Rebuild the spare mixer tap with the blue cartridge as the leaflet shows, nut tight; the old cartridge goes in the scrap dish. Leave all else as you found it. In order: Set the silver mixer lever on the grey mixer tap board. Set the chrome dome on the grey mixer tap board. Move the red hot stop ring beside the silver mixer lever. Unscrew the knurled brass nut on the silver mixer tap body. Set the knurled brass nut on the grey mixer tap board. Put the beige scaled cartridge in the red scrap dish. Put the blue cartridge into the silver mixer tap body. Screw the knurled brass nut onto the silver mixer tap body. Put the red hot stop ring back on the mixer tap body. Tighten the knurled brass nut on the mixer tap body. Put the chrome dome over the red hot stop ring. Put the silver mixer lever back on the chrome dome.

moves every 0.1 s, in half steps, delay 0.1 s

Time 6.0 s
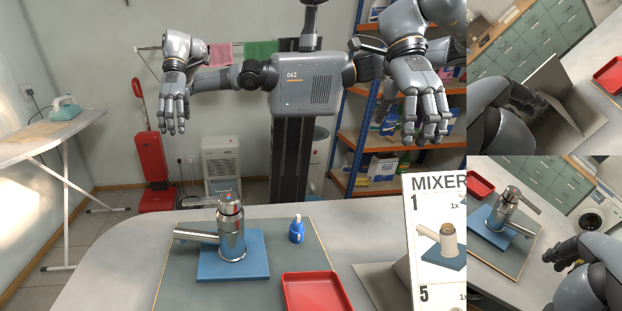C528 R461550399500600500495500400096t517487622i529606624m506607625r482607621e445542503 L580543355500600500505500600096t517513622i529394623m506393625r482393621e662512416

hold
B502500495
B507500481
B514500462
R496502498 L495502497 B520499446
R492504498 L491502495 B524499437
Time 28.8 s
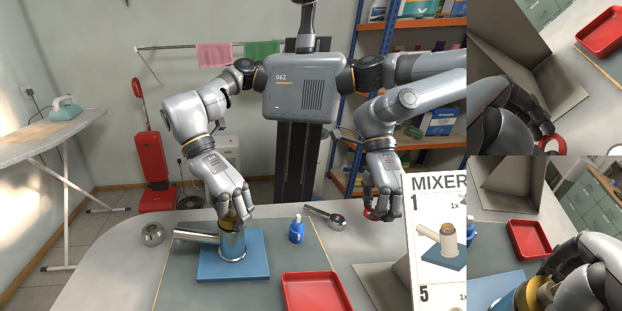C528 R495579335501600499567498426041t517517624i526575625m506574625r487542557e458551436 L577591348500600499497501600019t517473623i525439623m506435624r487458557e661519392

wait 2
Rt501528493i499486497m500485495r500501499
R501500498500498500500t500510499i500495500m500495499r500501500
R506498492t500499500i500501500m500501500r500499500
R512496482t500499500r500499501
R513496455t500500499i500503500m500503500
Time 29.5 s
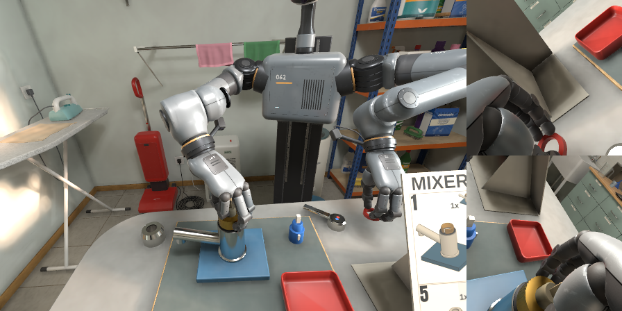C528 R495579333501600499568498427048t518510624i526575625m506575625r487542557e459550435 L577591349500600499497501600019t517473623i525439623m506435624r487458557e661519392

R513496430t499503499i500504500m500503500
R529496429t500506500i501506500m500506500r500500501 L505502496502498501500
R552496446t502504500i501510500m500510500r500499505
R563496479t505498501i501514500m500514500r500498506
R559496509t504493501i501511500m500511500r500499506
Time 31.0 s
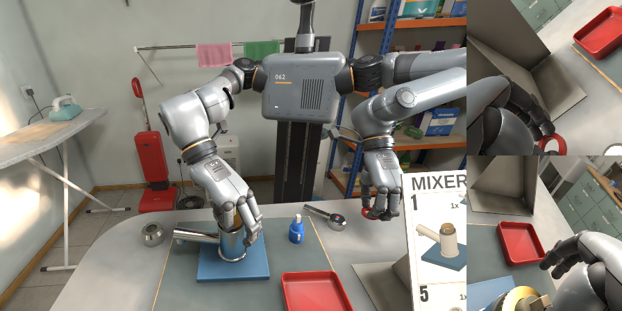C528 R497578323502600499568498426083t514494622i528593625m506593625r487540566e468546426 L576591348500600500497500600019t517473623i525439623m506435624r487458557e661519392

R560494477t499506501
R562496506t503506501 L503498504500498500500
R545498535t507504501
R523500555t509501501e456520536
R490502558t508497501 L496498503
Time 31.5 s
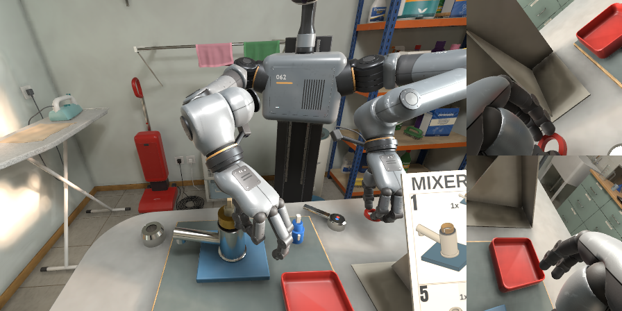C528 R510578323501600499569498427071t512506623i528593625m506593625r487540566e468548426 L578591348500600500495500600019t517473623i525439623m506435624r487458557e661519392

R460502549t506494500
R440502523t503490500
R435504495t498489499 L496500500500502500500
R446502465t494491499
R472502442 L500502496500500500500
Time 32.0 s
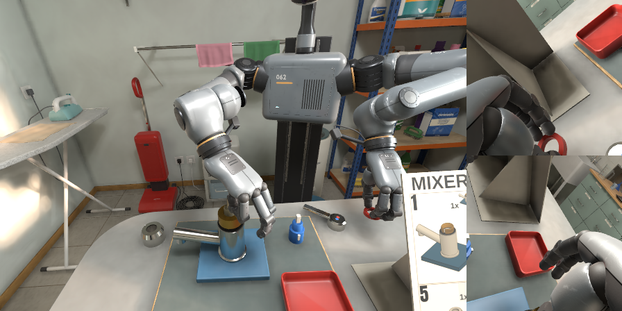C528 R499577331501600499567498426082t526495623i528593625m506593625r487540566e463548431 L577591349500600500496500600019t517473623i525439623m506435624r487458557e661519392

R509500441t492504500
R542498452t493508501
R562498477t497509501 L507500499
R568496504t502509501
R550496534t507507501 L503498504
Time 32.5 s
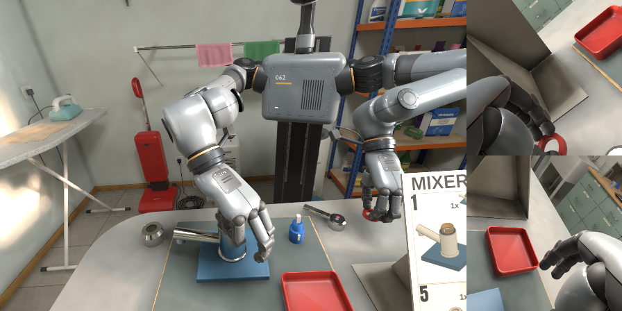C528 R504578319501600499568499427078t507499622i528593625m506593625r487540566e472545423 L577591348500600500496500600019t517473623i525439623m506435624r487458557e661519392

R524500556t509502501
R488500557t507498501 L495498504
R459500546t505495500e453508541
R441502521t502492500
R435504495t497491499 L496502498
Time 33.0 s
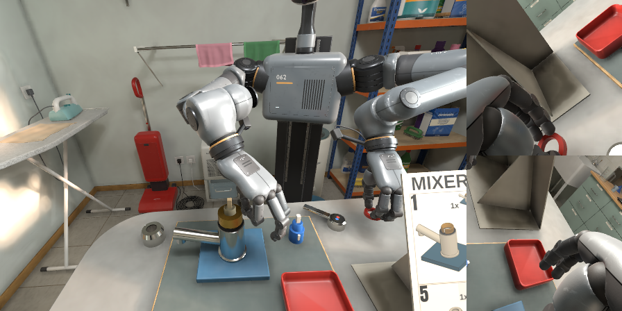C528 R506577331501600498568498427069t523507624i528593625m506593625r487540566e462549432 L578591349500600500496500600019t517473623i525439623m506435624r487458557e661519392

R445502466t494491499
R468502442t492497500
R508500438t492504501 L500502496
R542500450t493507501 L506502497
R562498477t496510501 L509500500
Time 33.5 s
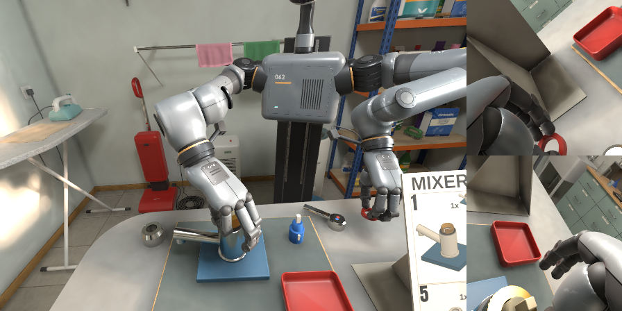C528 R499578320501600499568499427084t512493622i528593625m506593625r487540566e470544424 L576592348500600500496500600019t517473623i525439623m506435624r487458557e661519392

R564498507t501510501
R546500538t506505501
R516500554t505501500
R483500552t504498500 L495498502
R459502544t503495500e453508541
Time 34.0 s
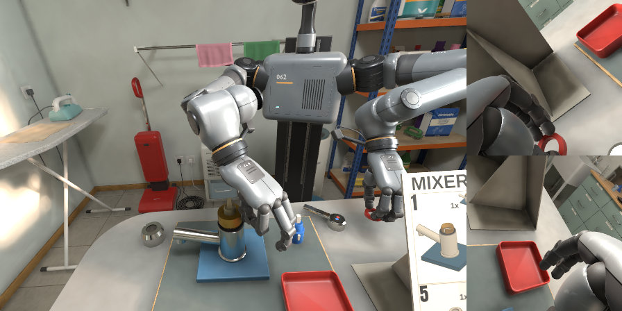C528 R509577328501600498568498427069t518508624i528593625m506593625r487540566e466549428 L578591348500600500496500600019t517473623i525439623m506435624r487458557e661519392

R434502530t499492500
R421502517t496492499
R446502503t494496499
R482502500t497499500
Rt499501500
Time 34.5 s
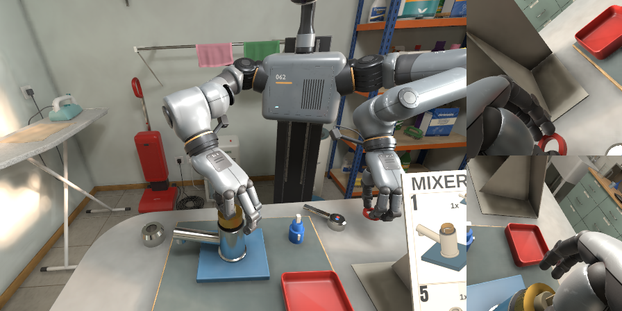C528 R496577333502600499568498427078t517498623i528593625m506593625r487540566e459549435 L577591348500600500496500600019t517473623i525439623m506435624r487458557e661519392

R503498499
R503498499
R500500500t500503500i500497500m500497500 L500500500
R494504506t500508500i499492500m500492500
R493506510500502500500t500513500i499488500m500488500
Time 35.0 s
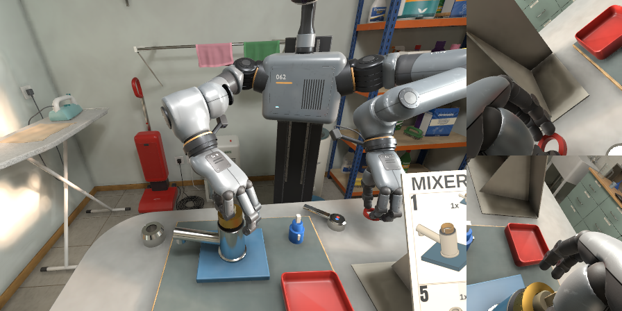C528 R496578334501600499568498427071t517503623i527590625m506590625r487540566e459549435 L577591348500600500496500600019t517473623i525439623m506435624r487458557e661519392

R494502508t500512500i499488500m500488500
Rt500511500i499488500m500488500
R500500500t500510500i499488500m500488500
R500500500t500505500i499490500m500489500 L498500499
Ri500499500m500499499
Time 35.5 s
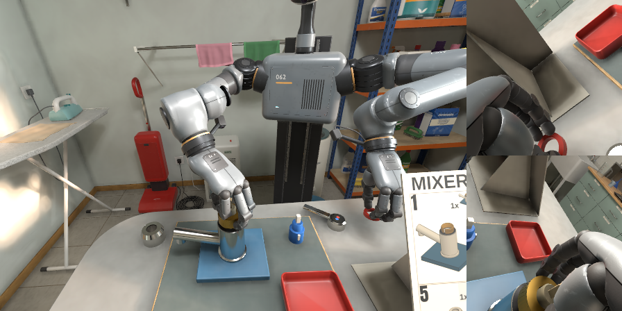C528 R495578334501600499567498426043t516514624i526574625m506574626r487540566e458550436 L577591348500600500496500600019t517473623i525439623m506435624r487458557e661519392

Rt501513498i500498499m500497498r500500497
R497490501t502519497i500495498m500495497
R500476500m500493497r500500497
R500454500t501519497i499489498m500488497r500500497
R500438500r500500497
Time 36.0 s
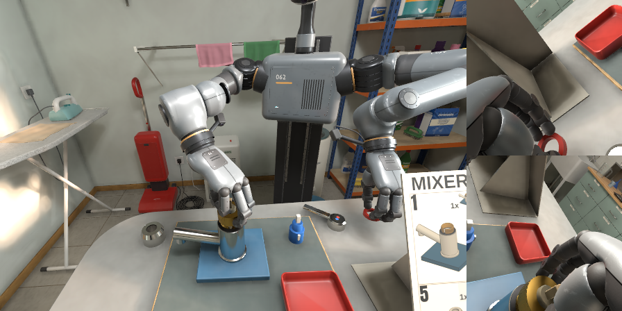C528 R495574335501600499567498426042t517517623i526575625m506576624r487540563e458548435 L577591348500600500496500600019t517473623i525439623m506435624r487458557e661519392

R498432499500506500500m500489498r500500497
R494440499500510500500r500500497
R475462496500516500500
R454488489500522500500
R435514481500524500500t502520496r500501499
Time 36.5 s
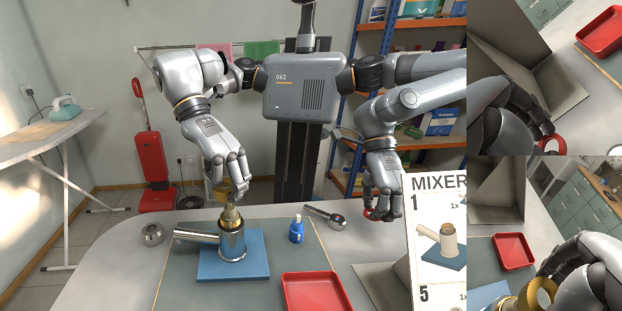C528 R491560334501600499560498420042t516516624i526574625m506575625r487540559e457542435 L577591348500600500496500600019t517473623i525439623m506435624r487458557e661519392

R421532478500522500500
R415544477500522500500e493504510
R415548477500522500500r500501499
R416550478499522502500
R418552479499522502500
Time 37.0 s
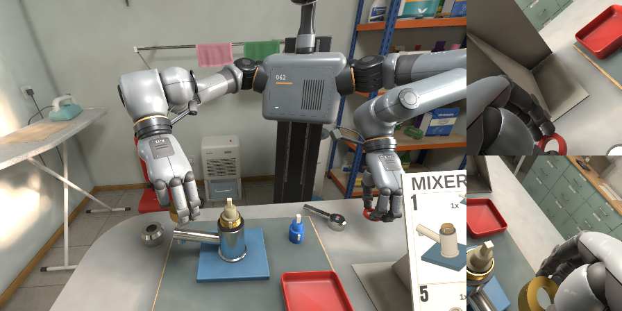C528 R469571328501600499541498409042t516516623i526574625m506575625r487542557e456544436 L577591348500600500496500600019t517473623i525439623m506435624r487458557e661519392

R422558481499524502500
R429566480499526502500
R440576484500526500500
R452582488498526499500
R468586492499526502500
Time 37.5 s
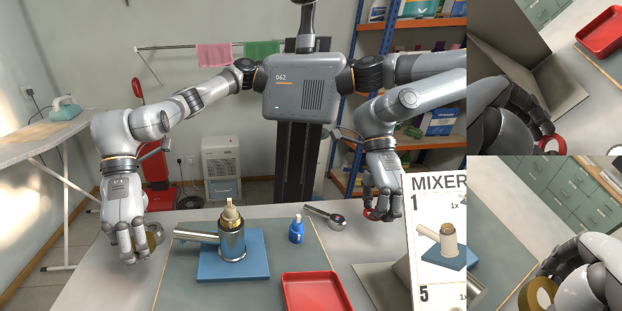C528 R448592323501600499516499401042t516516623i526574625m506575625r487542557e459549434 L577591348500600500496500600019t517473623i525439623m506435624r487458557e661519392

R482584495499522502500
R495568497499514502500
R499546497499506502500
R503530499
R502518501
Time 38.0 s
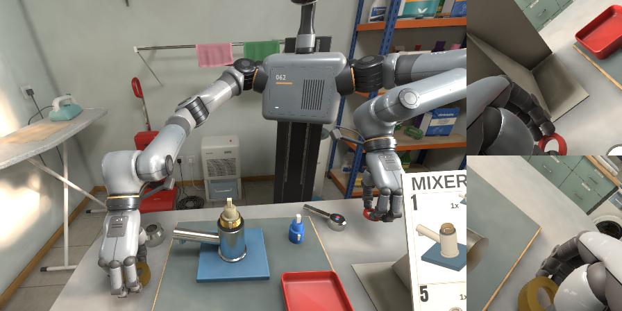C528 R445608322500600499504499400042t516516623i526574625m506575625r487542557e463555433 L577591348500600500496500600019t517473623i525439623m506435624r487458557e661519392

R502508501
R500504500500502500500
hold
hold
R500504500500498500500t502515498i499493499m500492498r500501499
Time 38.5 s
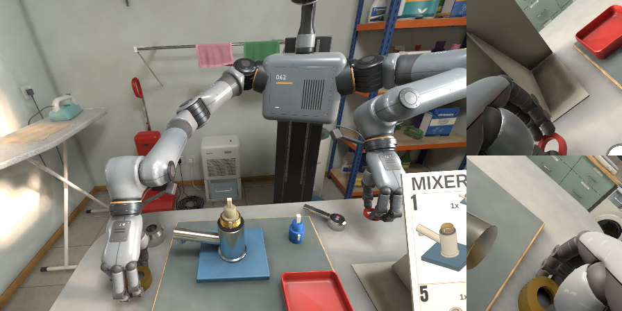C528 R445609322500600498503498400042t516516623i526574625m506575625r487542557e463556433 L577591348500600500496500600019t517473623i525439623m506435624r487458557e661519392

Rt501505500i500498500m500497500r500501500
Rt500499500i500501500m500501500r500499500
R499500502t500499500i500501500r500499501
R499486502t500499500i500502500m500502500
R502464501500496500500t500498500i500502500m500502500e486480504
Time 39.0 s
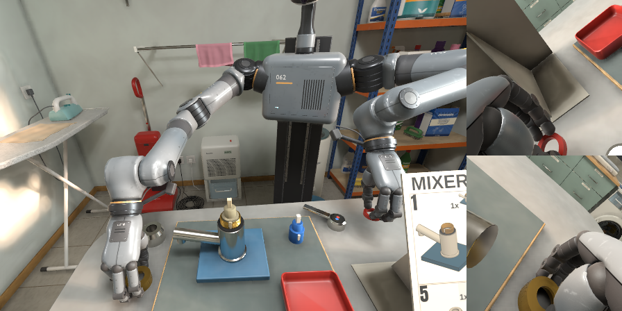C528 R445609322500600498504498400046t516514624i526576625m506577625r487542557e462556434 L577591348500600500496500600019t517473623i525439623m506435624r487458557e661519392

R512434502498484499500t500495500i501506500m500507500r500500501
R523416508498474499500t500491500i501510500m500510500r500499505
R541414513498470499500t500494500r500499505
R558420515499468497500r500499506
R569430519499470497500r500500505
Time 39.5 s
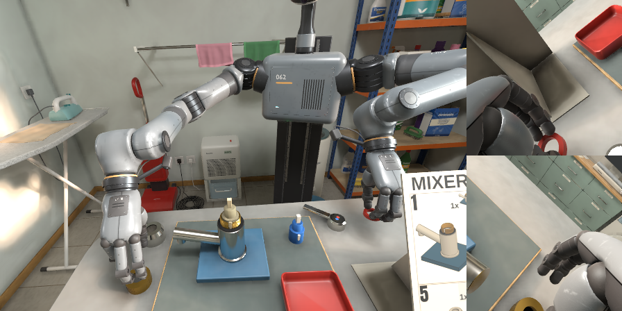C528 R452590324501600497524497403063t516506624i527586625m506587625r487541562e457549436 L577591348500600500496500600019t517473623i525439623m506435624r487458557e661519392

R579436522500474500500
R584442525500474500500m500500499r500500502
R587446524499472497500
R585448523499472497500
R585448523499472497500
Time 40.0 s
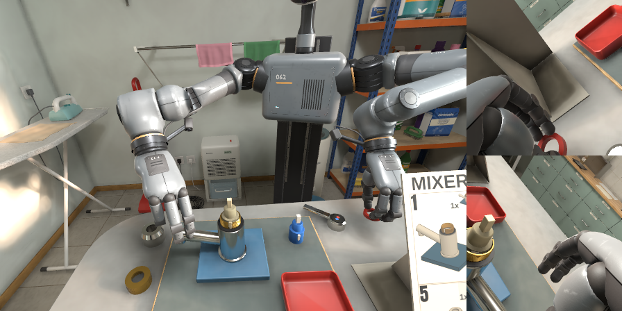C528 R475573329502600496548495413064t516506624i527586625m506587624r487540566e455546438 L577591348500600500496500600019t517473623i525439623m506435624r487458557e661519392

R581452523501474498500e503480490
R574456519500476500500
R555466516498482499500
R536478510499488497500
R516490504501494498500
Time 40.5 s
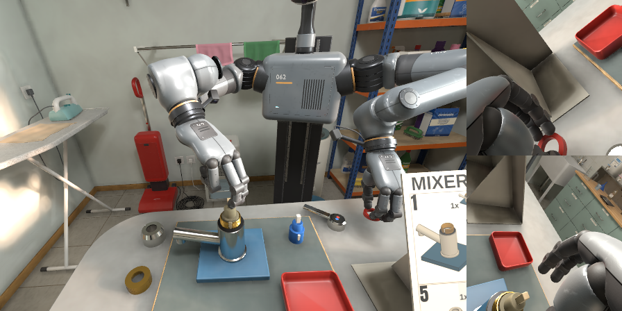C528 R494561335504600495567494426064t516506624i527586625m506587624r487540566e456543436 L577591348500600500496500600019t517473623i525439623m506435624r487458557e661519392

hold
R500500500
hold
hold
hold
R498530499t501506500i500495500m500494500
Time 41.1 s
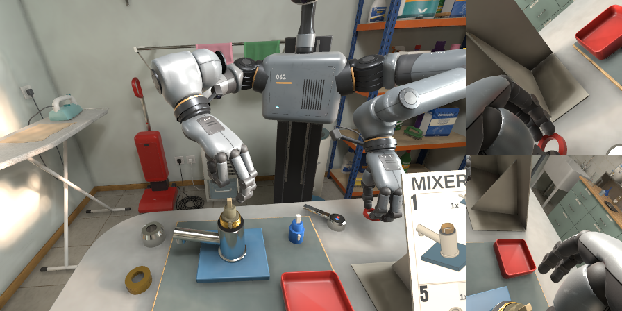C528 R495561334504600495567494426064t516506624i527586625m506587624r487540566e457543435 L577591348500600500496500600019t517473623i525439623m506435624r487458557e661519392

R497558501t501511500i499489500m500489500
R499562502t500512500i499488500m500488500
R500550500t500511500i499488500m500488500
R500532500t500510500i499488500m500488500
R502514501t500509500i499487500m500489500
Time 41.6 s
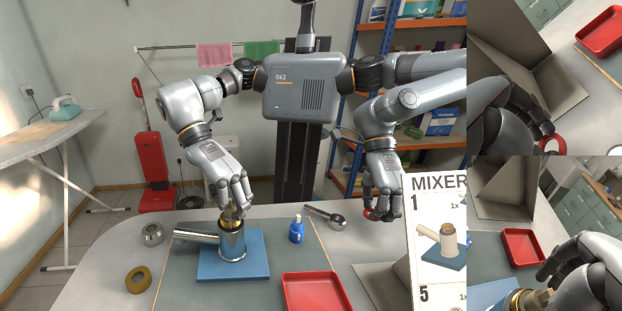C528 R495574334504600496567494426033t517521624i526570625m506570624r487540566e457549437 L577591348500600500496500600019t517473623i525439623m506435624r487458557e661519392

R502504501t500510500i499488500m500488500
Rt500510500i499494500m500495500
Rt500504500i500498499m500495500
Rt501508497i499493497m500497498
Rt503523491i499485494m500489494r500500498
Rt505536483i498479491m500483490r500500497
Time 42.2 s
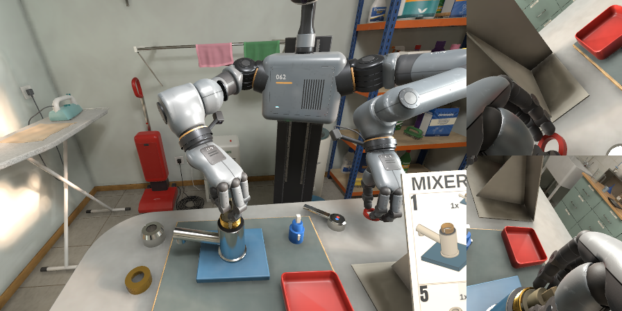C528 R495575335504600496567494426016t517528623i525561625m506561624r487540566e457550437 L577591348500600500496500600019t517473623i525439623m506435624r487458557e661519392

Rt505540480i498477490m500482490
Rt506540480i498476490m500481491r500500497
R500494500t506540480m500481490r500500497
R500490500
R500480500t506537482i498477490m500482490r500500497
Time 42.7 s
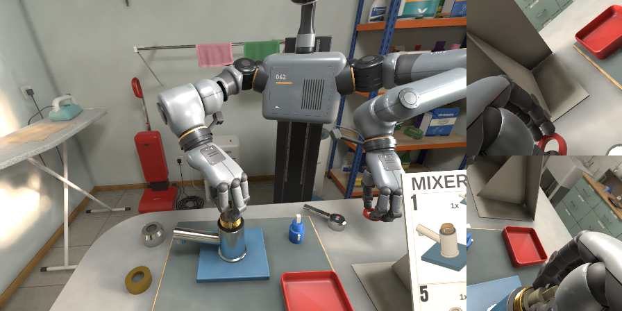C528 R495575335504600496567494426014t516530623i525560625m506561624r487540561e457549437 L577591348500600500496500600019t517473623i525439623m506435624r487458557e661519392

R500470500t505534485i498479492m500483492
R500462500t505531487i498481493m500485493r500501497
R501454503t504529488i498482493m500486493
R501456503t504527489i499483493m500487493r500501498
R500456500t503525491i499484494m500488494r500501499
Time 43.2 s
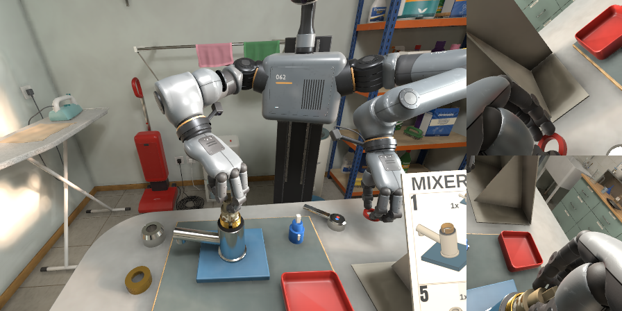C528 R495567334504600496567494426015t516530623i525561625m506561624r487541558e457546436 L577592348500600500496500600019t517473623i525439623m506435624r487458557e661519392

R501458503t503523491r500501499
R502476505t503524491r500501499
Rt504526491
Rt504530489i499482493m500487494
R498504499t505531487m500486493
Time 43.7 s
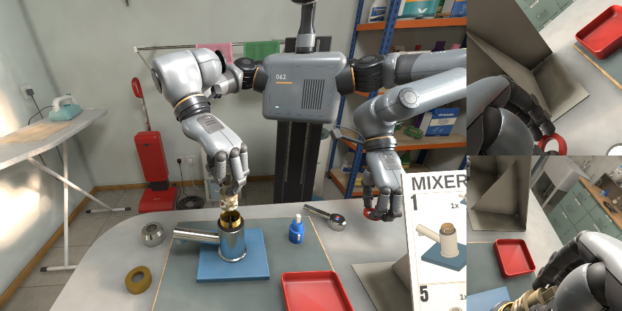C528 R495561335504600495567494426015t516529623i525560625m506560624r486543556e457543435 L577591348500600500496500600019t517473623i525439623m506435624r487458557e661519392

hold
R501498503
R503488499500502500500
R507482495500506500500
R523492483500510500500
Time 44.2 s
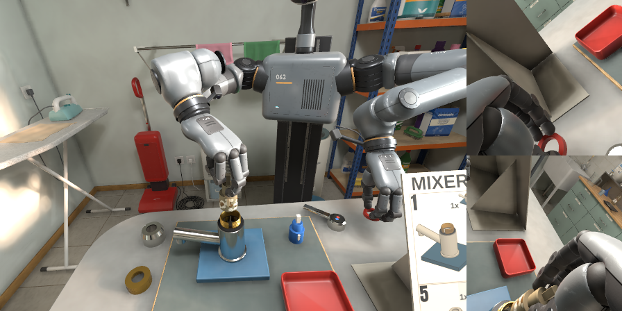C528 R495559334504600495566494425015t517529623i525560625m506560624r486543556e457543435 L577591348500600500496500600019t517473623i525439623m506435624r487458557e661519392

R539512473500510500500
R556528462500510500500 L502500501
R566542453500510500500t504530488
R568550450499512502500
R566550453497512501500e546510468
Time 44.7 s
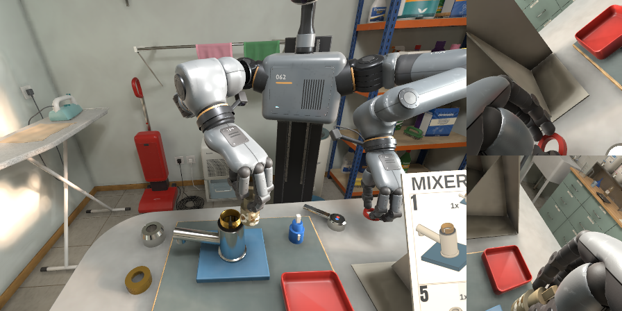C528 R508566324504600496558494419015t517529623i525560625m506560624r486543556e467545426 L577591348500600500496500600019t517473623i525439623m506435624r487458557e661519392

R566550453498512499500e550506470
R566550453498512499500
R562548456497512501500t504529489m500487494
R556544459497512501500 L500500500
R541532470498508499500
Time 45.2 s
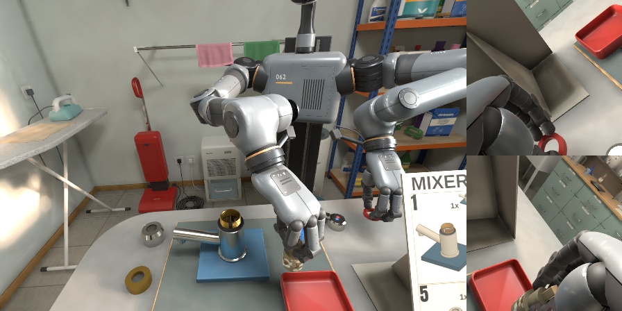C528 R526580312503600495549494413015t517529623i525560625m506560624r486543556e483546417 L577591348500600500496500600019t517473623i525439623m506435624r487458557e661519392

R526520482500506500500
R512508490
hold
hold
hold
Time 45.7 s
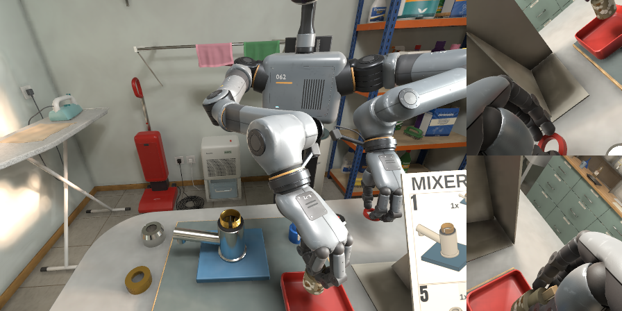C528 R531584308503600495545494411015t517529623i525560625m506560624r486543556e488546415 L577591348500600500496500600019t517473623i525439623m506435624r487458557e661519392

R503520499
R505538498
R505544498
R503542499
R502534501
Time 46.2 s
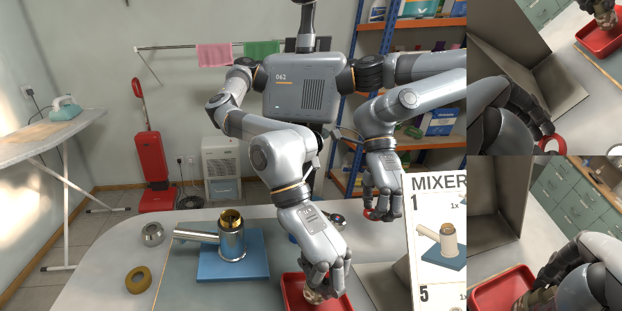C528 R532594307503600495545494411015t517529623i525560625m506560624r486543556e490550416 L577591348500600500496500600019t517473623i525439623m506435624r487458557e661519392

R500522500
hold
hold
R500500500
hold
R499504502t503522493i499487495m500490496
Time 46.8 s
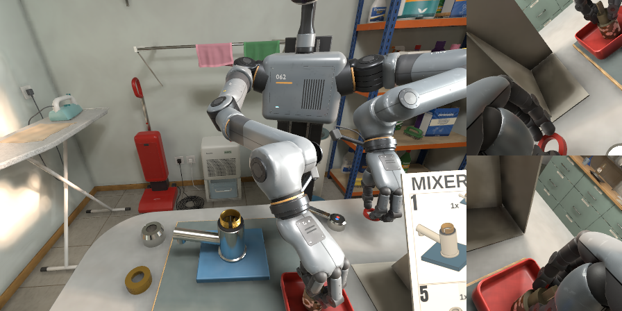C528 R532596307503600495545494411015t517529623i525560625m506560624r486543556e491551416 L577591348500600500496500600019t517473623i525439623m506435624r487458557e661519392

R499504502500498500500t501507499i500495499m500497499
R500504500t500499500i500501500m500501500
Ri500502500
R500500500t500499500i500502500m500502500
R500482500t500499500i500502500m500503500
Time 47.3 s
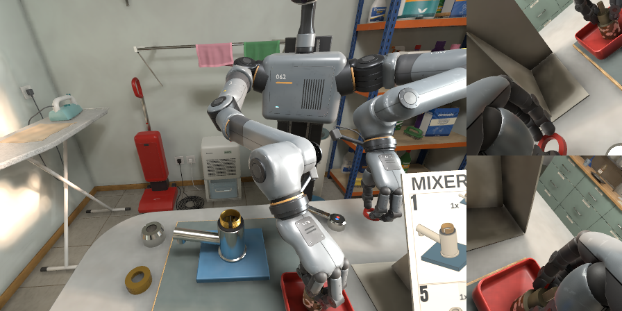C528 R532596307503600495546494412020t516526623i525562625m506562624r486543556e491551416 L577591348500600500496500600019t517473623i525439623m506435624r487458557e661519392

R501460503t500495500i501507500m500506500r500499502
R500442504t500490499i501512499m500511500r500499505
R501436512t500487500i501516499m500515500r500498506
R502450539t500485500i502516499m500517500r500498506e451494515
R499470570t500491500i501511500r500499505e425514535
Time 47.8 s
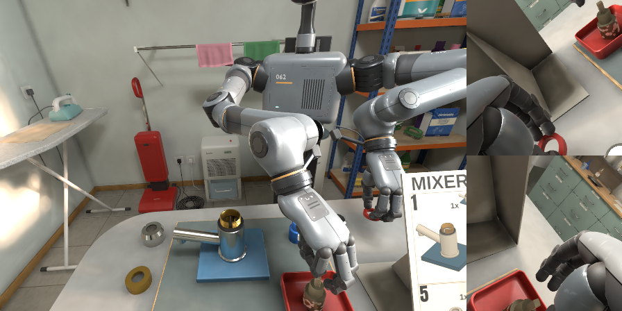C528 R533582311503600495546494412050t516513623i527579624m506579624r487540563e485548417 L577591348500600500496500600019t517473623i525439623m506435624r487458557e661519392

R497490594r500500504e418528547
R500502606
R502510607
R502512598
R502512573504500502500
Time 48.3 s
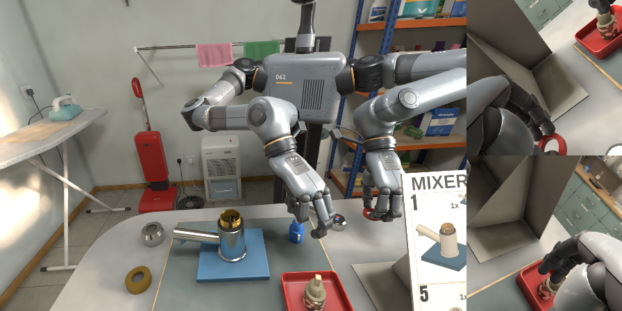C528 R532582340503600494546494411060t516508623i527585625m506585624r487540566e465556432 L577591348500600500496500600019t517473623i525439623m506435624r487458557e661519392

R501508548
R501506523503500499500
R501502507
hold
R500500500
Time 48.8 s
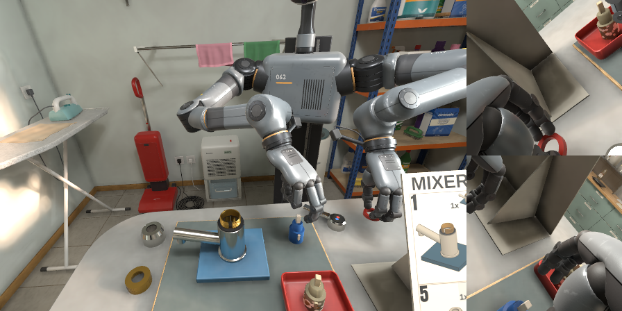C528 R533583345503600495546495411060t516508623i527585625m506585624r487540566e463558435 L577591348500600500496500600019t517473623i525439623m506435624r487458557e661519392

R500504500t501504500i500497500m500497500
R502530501t501510500i499492500m500492500
R504556502t500513500i499488500m500488500
R502560501t500512500i499488500m500488500
R502548501t500510500i499488500m500488500
R502530501t500508500i499488500m500488500
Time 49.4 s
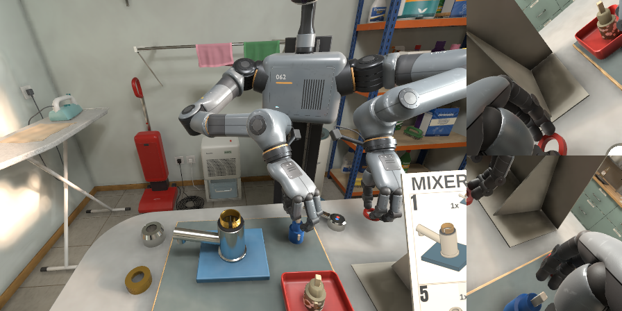C528 R533595345502600496546495411031t517523623i526570625m506570624r487540566e464563437 L577591348500600500496500600019t517473623i525439623m506435624r487458557e661519392

R500514500t500508500i499488500m500488500
Rt500509500i499494500m500495500
Rt500498500i500498500m500499500
Rt501505498i500495498m500497498r500500499
Rt502513496i499491497m500493497r500500497
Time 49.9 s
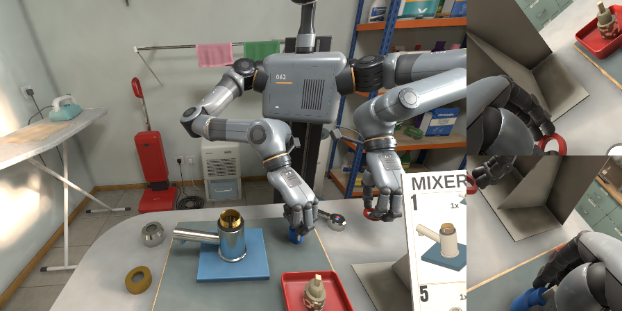C528 R533597345503600495546495411019t517527624i525562625m506562625r487540566e464564438 L577591348500600500496500600019t517473623i525439623m506435624r487458557e661519392

Rt502520494i499490496m500491496
Rt502516495i499492497m500493497r500500497
R499490502t502517495i499490497m500492497r500500497
R499480502
R496466498t502517495i499489497r500500497
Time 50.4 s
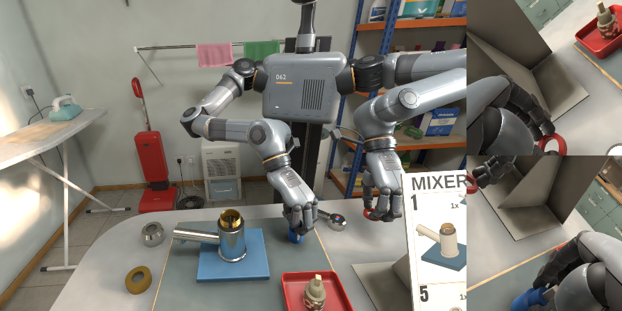C528 R533596345502600495546495411016t517529623i525561625m506561624r487540562e464564437 L577591348500600500496500600019t517473623i525439623m506435624r487458557e661519392

R490458497
R474448493t502519494r500501497
R455440487t502520494i499489496m500491496
R439438483500502500500r500501498
R431436481r500501498e476456503
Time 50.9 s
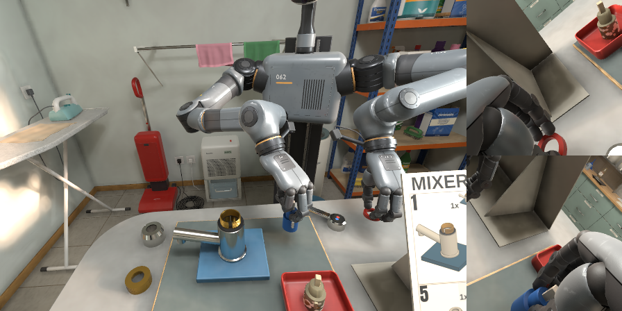C528 R526582343503600495546495411016t517529623i525561625m506560624r487541558e460556437 L577591348500600500496500600019t517473623i525439623m506435624r487458557e661519392

R429436480
R427436479
R427440479
R427444479
R433458480
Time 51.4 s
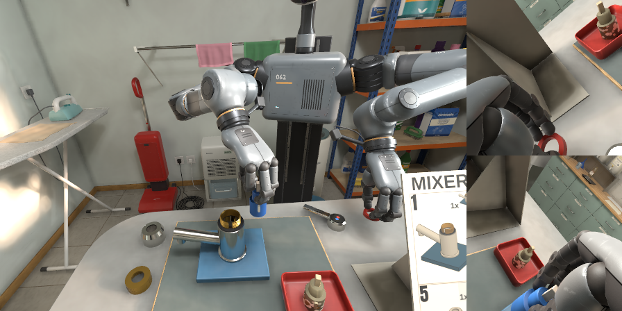C528 R505565337503600495545495411015t517528623i525560625m506560624r486542556e455546438 L577591348500600500496500600019t517473623i525439623m506435624r487458557e661519392

R445478484
R464498490
R481514497
hold
R500504500
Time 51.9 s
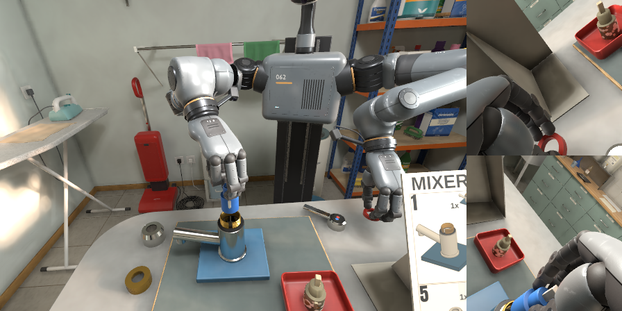C528 R495563335503600495545495411015t516528623i525560625m506560624r486542556e454545438 L577591348500600500496500600019t517473623i525439623m506435624r487458557e661519392

hold
hold
hold
hold
R498510499500502500500
